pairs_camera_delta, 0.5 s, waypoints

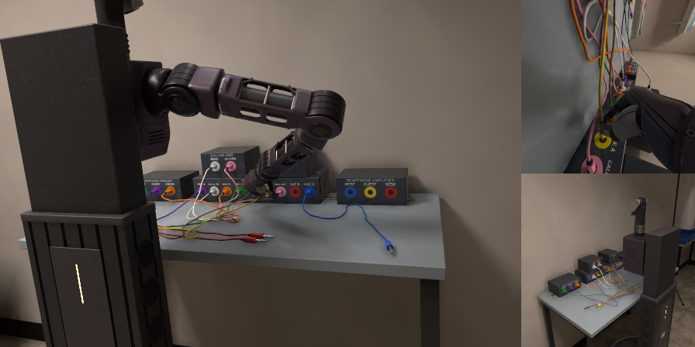R 0 64 1338, 32 46 83, -93 1 36, 0, tips 13 32 104, 14 47 104, 6 37 61, -8 34 54, -18 33 49. Base. Camera 363, -8 -98 -19

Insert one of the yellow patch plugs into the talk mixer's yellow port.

position x=+8 y=-4 z=+17 thumb thumb_x=+0 thumb_y=+6 thumb_z=-2 index index_x=+1 index_y=-4 index_z=-1 middle middle_x=+0 middle_y=+0 middle_z=-4 ring ring_x=+0 ring_y=+1 ring_z=-4 little little_x=+1 little_y=+1 little_z=-3 | base forward=+0 left=+0 turn_left=+0.0
